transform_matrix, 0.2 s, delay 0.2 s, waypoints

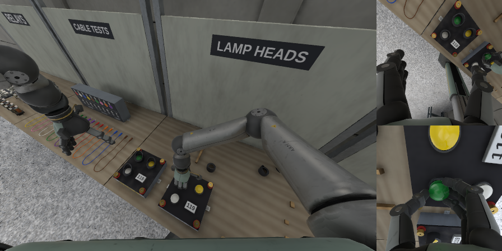R 394 25 90, 0 0 -100, -95 30 0, 38, tips 0 -28 145, 23 15 146, 0 27 147, -23 13 147. L 425 381 390, -1 0 -100, 17 -98 0, 126, tips 0 76 145, 23 -74 147, 0 -74 147, -23 -74 147. Base. Camera 135 2 800, 69 -1 -73, -1 -100 0
right matrix: -0.297 -0.955 0.000 0.394 -0.955 0.297 -0.001 0.025 0.001 0.000 -1.000 0.090; gripper: 0.038; thumb: 0.000 -0.028 0.145; index: 0.023 0.015 0.146; middle: 0.000 0.027 0.147; ring: -0.023 0.013 0.147
left matrix: 0.985 0.174 -0.006 0.425 0.174 -0.985 -0.004 0.381 -0.007 0.003 -1.000 0.390; gripper: 0.126; thumb: 0.000 0.076 0.145; index: 0.023 -0.074 0.147; middle: 0.000 -0.074 0.147; ring: -0.023 -0.074 0.147
base: 0.000 0.000 0.000

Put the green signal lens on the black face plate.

right matrix: -0.297 -0.955 -0.002 0.394 -0.955 0.297 0.002 0.025 -0.001 0.003 -1.000 0.084; gripper: 0.023; thumb: 0.000 -0.022 0.144; index: 0.023 0.011 0.145; middle: 0.000 0.022 0.145; ring: -0.023 0.009 0.145
